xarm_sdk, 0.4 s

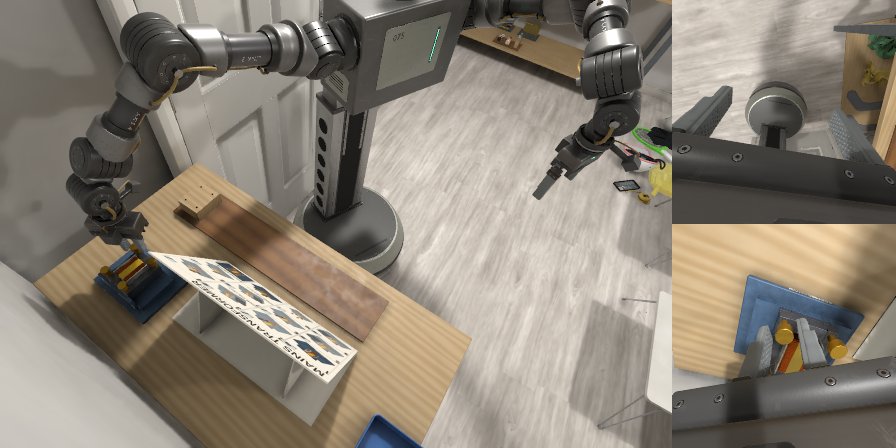R 148 -825 96, 0 0 -100, 60 80 0, 29. L 611 70 279, 0 0 -100, 0 -100 0, 110. Base. Camera 785 -710 901, -45 36 -82, 54 84 7
right.set_servo_cartesian([148.0, -825.1, 96.3, 179.9, -0.3, 143.1])
right.set_gripper_position(225)
left.set_servo_cartesian([611.2, 70.4, 279.3, -180.0, 0.0, 0.0])
left.set_gripper_position(850)
base.move(0.0, 0.0, 0.0)

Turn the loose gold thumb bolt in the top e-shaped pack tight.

right.set_servo_cartesian([148.4, -825.4, 113.5, 179.9, -0.3, 143.2])
right.set_gripper_position(236)
left.set_servo_cartesian([611.2, 70.3, 279.2, -180.0, 0.0, 0.0])
base.move(-0.1, 0.0, 0.0)
